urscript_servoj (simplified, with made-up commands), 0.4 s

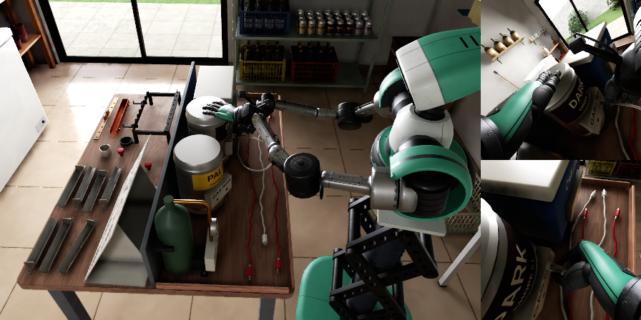R joints 31 28 -22 85 17 -79 111, 607 -274 89, 45 46 -77, 19 -89 -42, 7, tips 14 35 123, 15 69 127, 6 45 62, -10 43 56, -22 42 51. L joints 81 0 -86 59 46 -40 41, 624 -174 210, 26 -17 -95, -79 53 -31, 31, tips 55 -104 74, 27 -146 92, 7 -154 102, -21 -147 93, -40 -123 85. Torso joints 359. Base. Camera 292 910 1080, 18 -71 -68, -97 -25 0
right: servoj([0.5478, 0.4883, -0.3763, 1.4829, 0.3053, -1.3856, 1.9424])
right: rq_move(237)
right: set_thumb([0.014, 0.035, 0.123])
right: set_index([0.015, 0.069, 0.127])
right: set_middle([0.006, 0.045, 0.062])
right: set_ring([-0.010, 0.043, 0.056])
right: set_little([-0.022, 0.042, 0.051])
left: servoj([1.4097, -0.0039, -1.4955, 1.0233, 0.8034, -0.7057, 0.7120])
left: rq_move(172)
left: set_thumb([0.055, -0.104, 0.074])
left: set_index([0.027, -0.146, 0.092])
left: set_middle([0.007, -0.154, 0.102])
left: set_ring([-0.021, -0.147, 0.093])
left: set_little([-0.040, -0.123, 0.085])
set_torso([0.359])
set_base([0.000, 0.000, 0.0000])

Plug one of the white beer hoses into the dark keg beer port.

right: servoj([0.5519, 0.4864, -0.3759, 1.4734, 0.3074, -1.3823, 1.9393])
right: rq_move(182)
right: set_thumb([0.014, 0.018, 0.124])
right: set_index([0.015, 0.076, 0.125])
right: set_middle([0.006, 0.044, 0.072])
right: set_ring([-0.010, 0.042, 0.063])
right: set_little([-0.021, 0.039, 0.057])
left: servoj([1.4111, -0.0406, -1.4994, 0.9543, 0.8995, -0.7311, 0.6241])
left: rq_move(214)
left: set_index([0.027, -0.144, 0.097])
left: set_middle([0.010, -0.129, 0.122])
left: set_ring([-0.017, -0.144, 0.098])
